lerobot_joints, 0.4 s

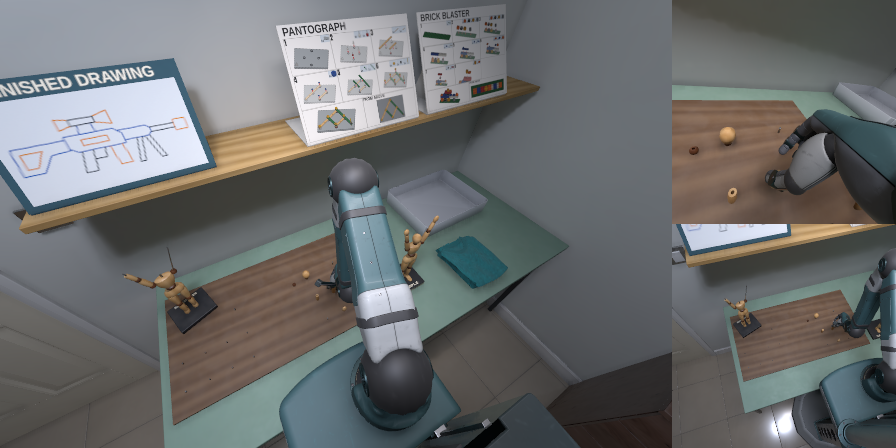R joints 15 56 137 -56 36, 460 -76 99, 27 29 -92, 73 -69 0, 17, tips 15 25 124, 15 69 125, 7 44 74. Torso joints 755. Base. Head -28 47. Camera 11 136 947, 61 -32 -73, -46 -89 0
{"j1.pos": 15.3, "j2.pos": 55.9, "j3.pos": 136.8, "j4.pos": -55.6, "j5.pos": 36.1, "grip.pos": 17, "thumb_x.pos": 15.1, "thumb_y.pos": 24.8, "thumb_z.pos": 124.3, "index_x.pos": 15.2, "index_y.pos": 69.0, "index_z.pos": 125.1, "middle_x.pos": 6.6, "middle_y.pos": 43.7, "middle_z.pos": 74.2, "t1.pos": 755.2, "forward.pos": 0.0, "left.pos": 0.0, "turn_left.pos": 0.0, "pan.pos": -27.5, "tilt.pos": 46.8}

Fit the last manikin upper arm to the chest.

{"j1.pos": 19.9, "j2.pos": 64.7, "j3.pos": 132.4, "j4.pos": -60.5, "j5.pos": 38.0, "grip.pos": 17, "thumb_x.pos": 15.1, "thumb_y.pos": 24.6, "thumb_z.pos": 124.3, "index_x.pos": 15.1, "index_y.pos": 68.8, "index_z.pos": 125.1, "middle_x.pos": 6.6, "middle_y.pos": 43.8, "middle_z.pos": 74.4, "t1.pos": 755.2, "forward.pos": 0.0, "left.pos": 0.0, "turn_left.pos": 0.0, "pan.pos": -27.5, "tilt.pos": 46.8}
